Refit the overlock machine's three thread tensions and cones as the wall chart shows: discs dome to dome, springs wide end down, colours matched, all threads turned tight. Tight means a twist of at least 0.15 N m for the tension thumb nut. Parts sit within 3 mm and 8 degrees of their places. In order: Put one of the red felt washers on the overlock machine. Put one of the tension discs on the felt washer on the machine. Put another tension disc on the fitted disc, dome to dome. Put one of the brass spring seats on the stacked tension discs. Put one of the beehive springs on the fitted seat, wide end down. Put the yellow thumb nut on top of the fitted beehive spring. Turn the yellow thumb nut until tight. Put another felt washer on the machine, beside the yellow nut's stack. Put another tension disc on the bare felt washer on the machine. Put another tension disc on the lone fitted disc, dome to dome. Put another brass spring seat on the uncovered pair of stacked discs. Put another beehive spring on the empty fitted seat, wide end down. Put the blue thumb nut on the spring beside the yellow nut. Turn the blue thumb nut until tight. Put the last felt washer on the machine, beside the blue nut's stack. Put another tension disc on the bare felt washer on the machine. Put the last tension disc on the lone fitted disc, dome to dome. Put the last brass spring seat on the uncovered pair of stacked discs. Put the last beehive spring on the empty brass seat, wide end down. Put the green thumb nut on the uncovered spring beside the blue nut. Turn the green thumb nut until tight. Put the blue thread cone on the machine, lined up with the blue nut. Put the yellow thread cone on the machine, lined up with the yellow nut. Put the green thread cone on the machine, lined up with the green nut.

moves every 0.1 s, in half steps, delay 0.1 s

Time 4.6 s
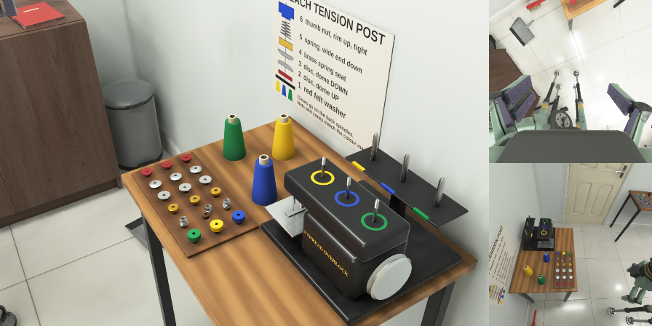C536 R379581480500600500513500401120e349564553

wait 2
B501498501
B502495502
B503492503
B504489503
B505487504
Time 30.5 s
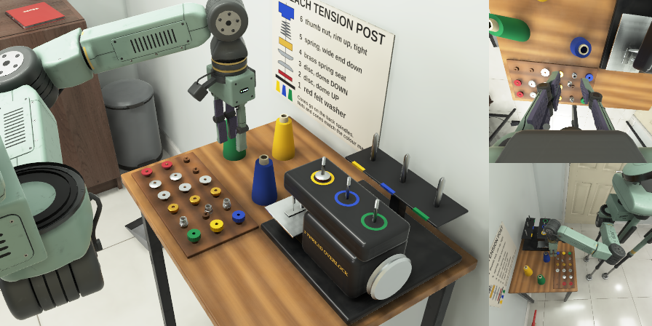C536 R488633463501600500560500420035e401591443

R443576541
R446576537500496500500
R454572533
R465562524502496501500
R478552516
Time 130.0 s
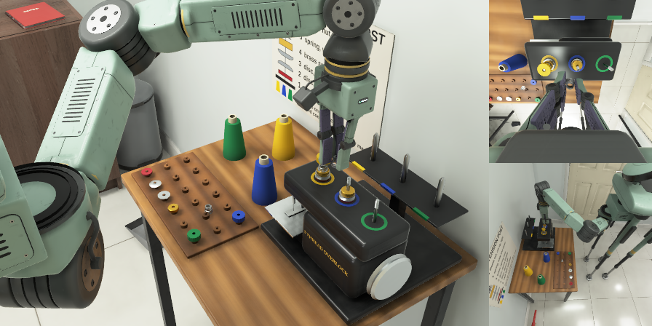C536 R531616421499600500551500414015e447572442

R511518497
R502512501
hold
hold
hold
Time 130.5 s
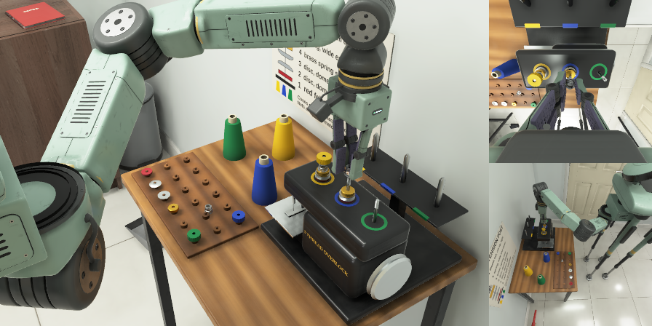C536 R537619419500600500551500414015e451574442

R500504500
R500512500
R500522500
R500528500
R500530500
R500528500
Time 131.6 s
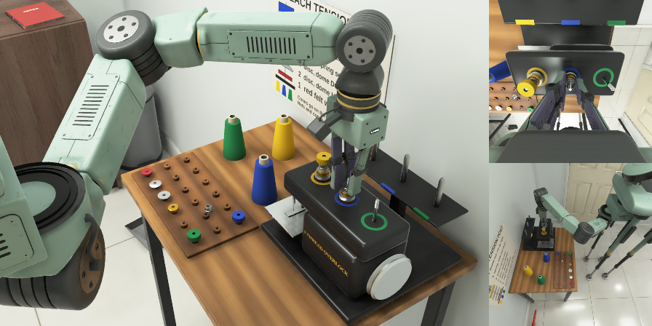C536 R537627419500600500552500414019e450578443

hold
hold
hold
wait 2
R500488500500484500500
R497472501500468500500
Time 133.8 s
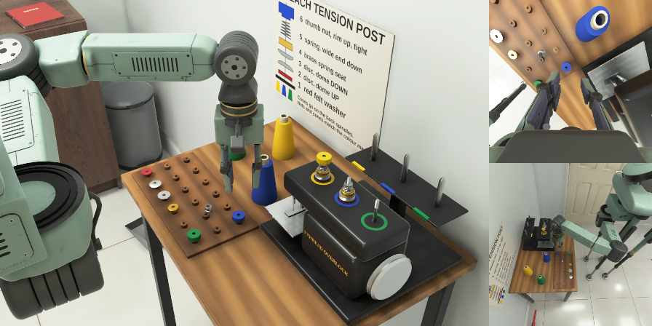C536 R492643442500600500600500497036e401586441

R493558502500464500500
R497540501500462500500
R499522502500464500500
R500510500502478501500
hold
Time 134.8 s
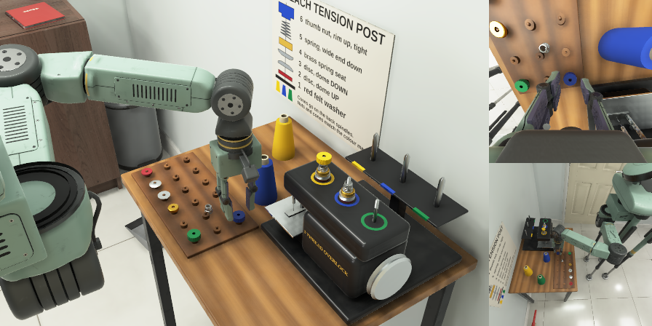C536 R489661444500600500593500537036e399590442

R500520500
R500512500
R500508500500500500482
hold
hold
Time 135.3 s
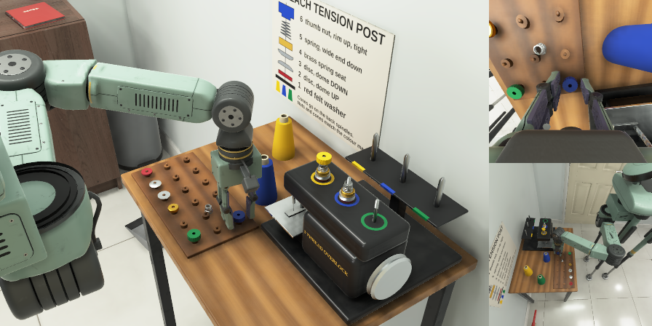C536 R489666444500600500593500537035e400592442

R500500500
hold
hold
R500492500500500500494
R500482500
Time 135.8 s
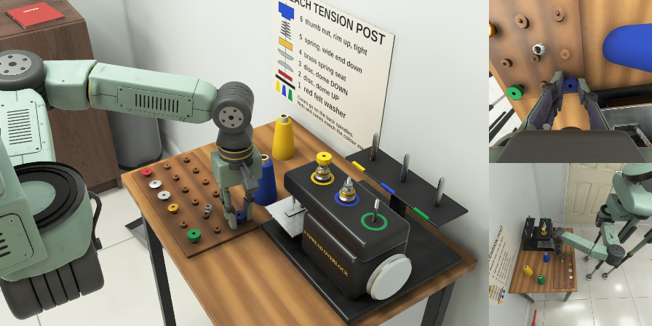C536 R489666444500600500593500537024e400592442

R500468500
R502454501498498499500
R505434497498486499500
R510420495500472500500
R522412490500464500500
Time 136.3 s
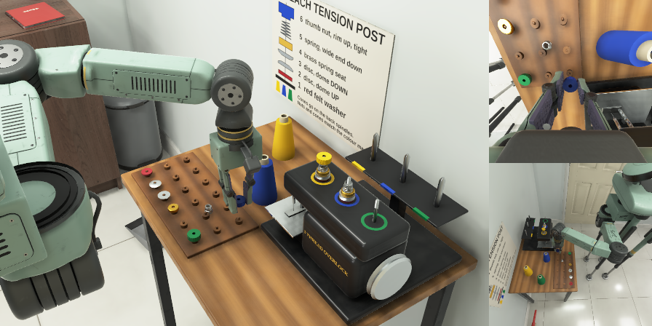C536 R489656444500600500591500541024e399587441

R530412484500464500500e530478503
R540418481500464500500e541484509
R547424477500462500500e551470506
R557428472500462500500e563478512
R562438469500464500500e568478509
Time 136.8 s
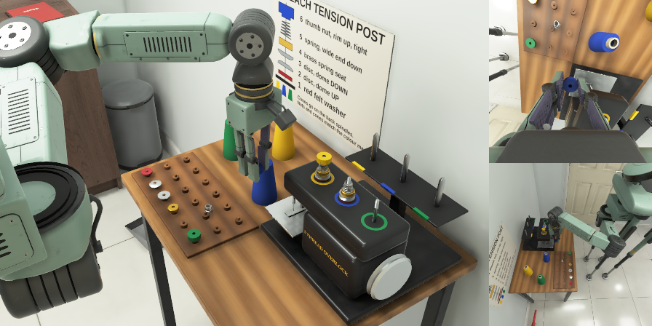C536 R498633439500600500572500569024e408578441

R569444468500464500500e579484510
R575450463500464500500e585488508
R578460460498464499500e586480500
R582468461500462500500e589484499
R582478461501464498500e590498499
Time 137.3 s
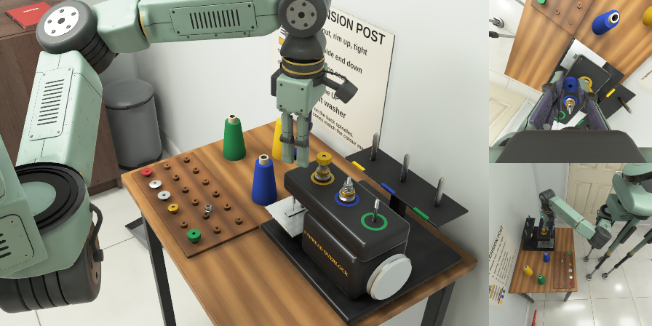C536 R519618429499600500542500591024e429573443

R578490460501464498500e582496493
R565506466501464498500
R550516476501464498500e550504495
R527520488501464498500e530522505
R510518495500466500500e511518506
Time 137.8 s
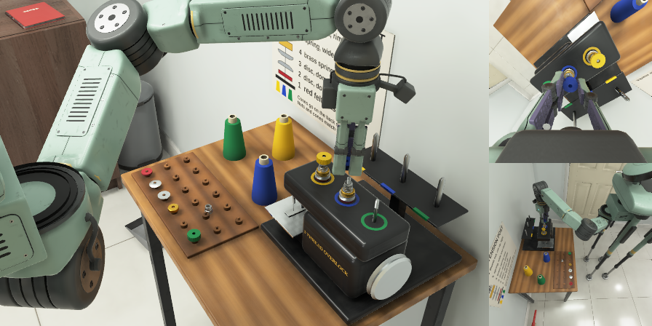C536 R536618420500600500509500600024e449572441

R503510499500478500500
hold
hold
hold
R498506499500486500500
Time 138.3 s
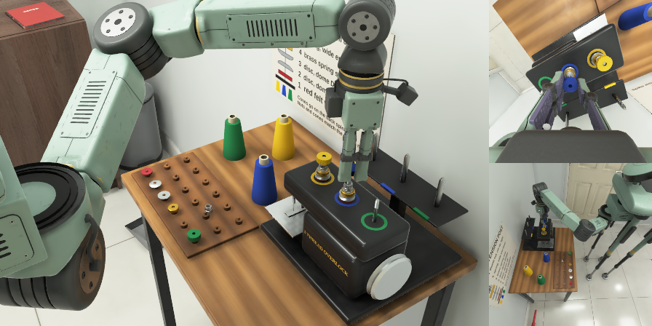C536 R537620420500600500495500600024e451574442

R498512499500470500500
R498516499500462500500
R498514499500462500500e498510506
R500512500500462500500e501524511
R499508502500466500500e502516507
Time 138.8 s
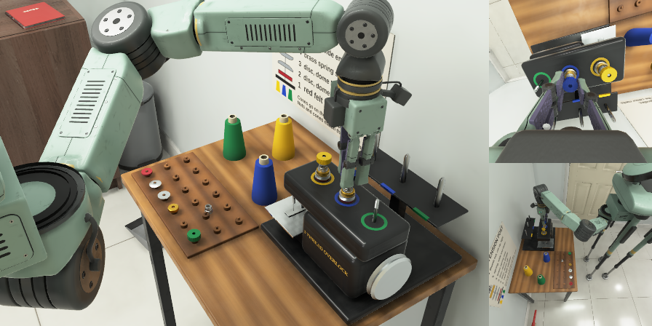C536 R537622420500600500467500595024e450574442

R497504501500480500500
R497500501500492500500
hold
hold
R499500502500546500500
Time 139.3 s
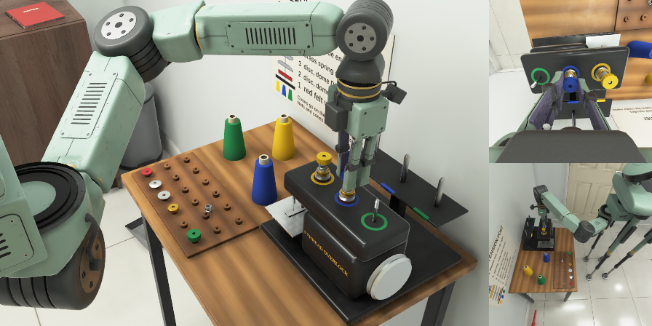C536 R537623420500600500456500590024e450576443

R499502502500592500500
R500500500500608500500
R500500500500612500500
R500500500500614500500
R500500500500610500500e504506501
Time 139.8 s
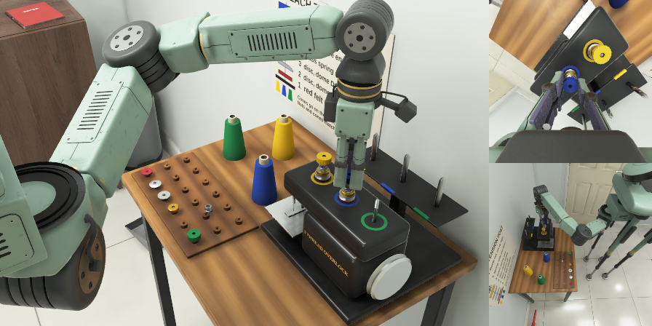C536 R537623420500600500538500593023e452582445

R500500500500610500500
R501502498500610500500e498496499
R499500497500610500500e499492497
R499500497500610500500
R499500497500612500500e498498499
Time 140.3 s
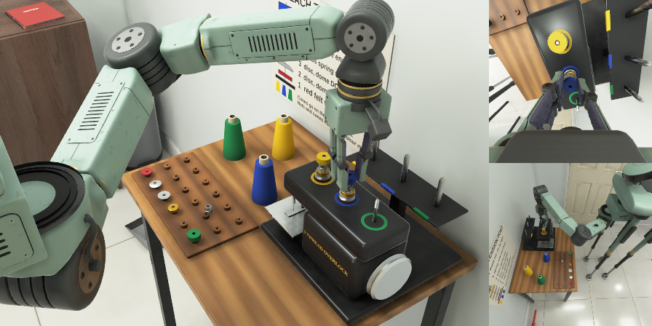C536 R537623420500600500599500517023e453583445

R499500497500612500500
R497502497500610500500e498496499
R497500497500610500500e496494499
R497500497500612500500
R496500499500612500500e500500500
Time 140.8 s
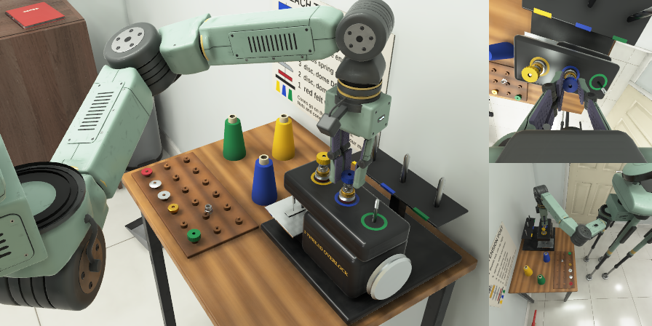C536 R537623420500600500565500424023e452583445

R496500499500610500500e498496499
R496500499500604500510
R496500499499568502508
R496500499501522503500
R501502498500462500500
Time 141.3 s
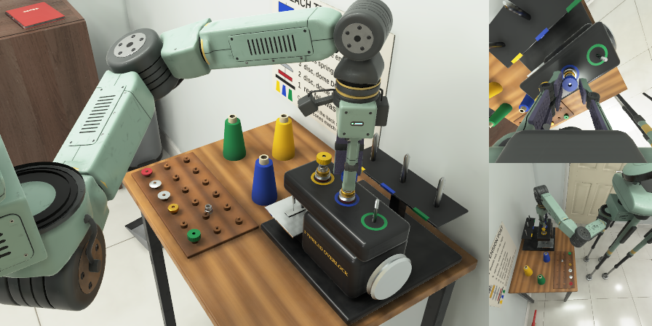C536 R536623419500600500490500400030e453586446

R503502499500414500500
R502500501500394500500
R500498500500390500500e491462489
R500500500500388500500
R502500501500388500500
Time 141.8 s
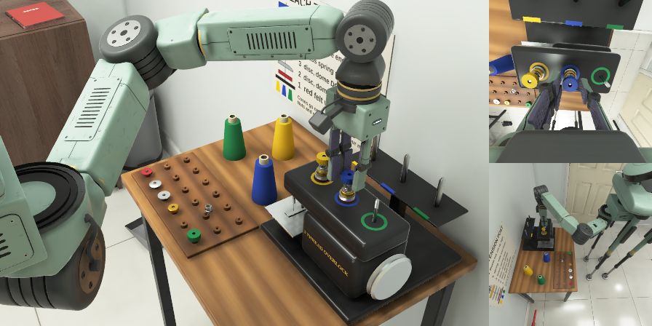C536 R536624419500600500565500424032e451580444

R502500501498388499500e492480493
R501498503500388500500e497492497
R499498502500388500500e497502501
R500500500500386500500e499502502
R500500500500386500500e496494499
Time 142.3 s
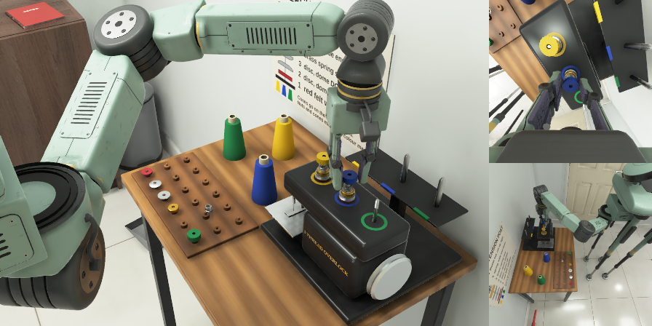C536 R537623420500600500598500518032e450575442

R502500501500386500500e500500500
R502500501500390500500e498500499
R499500502500390500500e499504502
R497500501500388500500e497500501
R500500500500388500500e499506502
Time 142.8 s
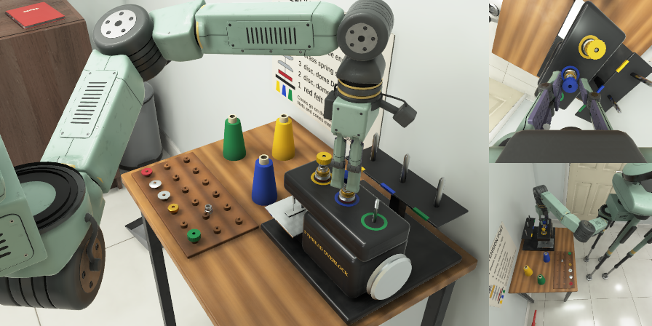C536 R537623420500600500534500594032e450575442

R500500500500388500500
R500500500500388500500e498498499
R497500501500386500500e497498501
R497502501500390500500e501510504
R498500499500386500500e498500499
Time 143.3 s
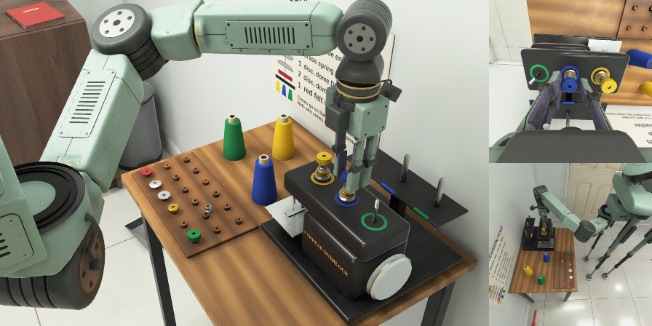C536 R537624420500600500437500577032e450575442

R499500497500386500500e501506503
R498498499500388500500e498496499
R500500500500390500500e500498500
R500500500500390500500e501498498
R501500498500388500500
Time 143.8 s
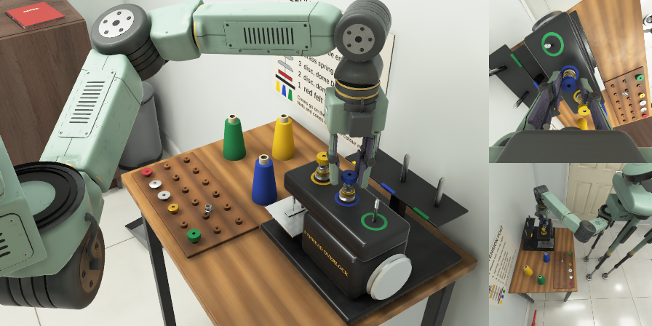C536 R536623420500600500400500494032e449575442

R500500500500386500500e499494497
R500500500498396499486
R500502500498428499500e498496499
R500500500500468500500
hold
